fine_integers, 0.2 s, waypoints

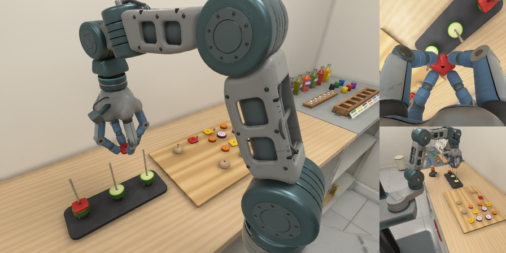R 582 191 183, 0 0 -100, 100 -1 0, 30, tips 0 -25 156, 25 0 156, 0 24 156, -24 0 156. Base. Camera 115 343 516, 67 -53 -52, -62 -78 -1
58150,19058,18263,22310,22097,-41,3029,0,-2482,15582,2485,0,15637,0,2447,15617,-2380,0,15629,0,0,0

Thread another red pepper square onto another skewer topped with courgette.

58029,22868,17526,22516,21899,-42,1572,0,-1785,15314,1186,-100,15102,0,1181,15082,-1089,-100,15038,-1,1,3
